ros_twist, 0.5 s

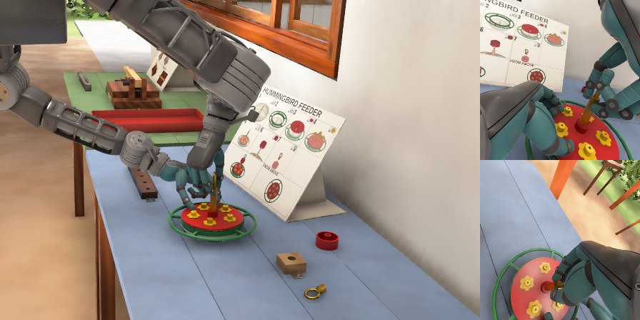R 425 -66 114, 27 8 -96, -92 -28 -29, 12, tips 15 30 125, 24 58 126, 6 56 126, -10 40 66. L 432 -17 56, 3 -78 -63, -99 4 -10, 52, tips 16 -13 124, 24 -80 125, 7 -80 125, -10 -40 66. Base. Camera -281 -1199 640, 54 78 -32, 83 -55 6

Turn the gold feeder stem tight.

right_twist: {linear: {x: 0.003, y: 0.003, z: -0.002}, angular: {x: 0.02, y: -0.01, z: -1.99}}
right_gripper: {position: 0.000}
right_thumb: {thumb_x: 0.000, thumb_y: 0.013, thumb_z: -0.005}
right_index: {index_x: -0.002, index_y: -0.005, index_z: 0.000}
right_middle: {middle_x: -0.001, middle_y: -0.008, middle_z: -0.003}
right_ring: {ring_x: 0.000, ring_y: 0.000, ring_z: -0.010}
left_twist: {linear: {x: 0.000, y: 0.000, z: 0.000}, angular: {x: 0.00, y: 0.00, z: 0.00}}
left_gripper: {position: 0.048}
left_thumb: {thumb_x: 0.000, thumb_y: 0.000, thumb_z: 0.000}
left_index: {index_x: 0.000, index_y: 0.000, index_z: 0.000}
left_middle: {middle_x: 0.000, middle_y: 0.000, middle_z: 0.000}
left_ring: {ring_x: 0.000, ring_y: 0.000, ring_z: 0.000}
cmd_vel: {linear: {x: 0.000, y: 0.000}, angular: {z: 0.000}}
